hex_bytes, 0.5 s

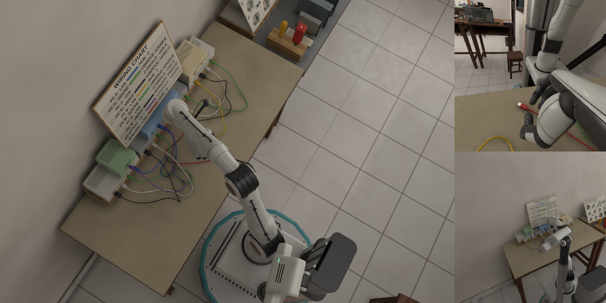R 71 1909 690, 40 89 20, 44 0 -90, 12, tips 24 43 154, 25 90 157, 9 62 106, -14 57 94, -30 55 85. Base. Camera 1973, 5 94 33, 100 -6 0

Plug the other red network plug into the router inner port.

6F39869296BA807A6BEA6800800800800800800800800800800800800800800800800800800
